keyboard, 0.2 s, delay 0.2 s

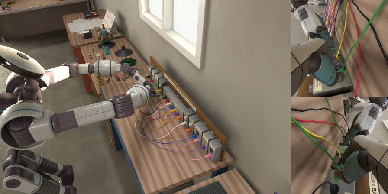R 18 1134 1503, 73 63 28, -34 -2 94, 0, tips 21 44 153, 24 72 155, 9 56 79. L -34 1138 1640, 72 63 29, -39 3 92, 0, tips 22 -44 153, 24 -72 155, 9 -56 79. Base. Camera 1194, -4 61 79, 100 7 0

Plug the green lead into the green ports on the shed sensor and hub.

R> f1 thumb 1 -8 2 index -1 9 3 L> d1 r1 e1 thumb -1 4 2 index -1 -5 1
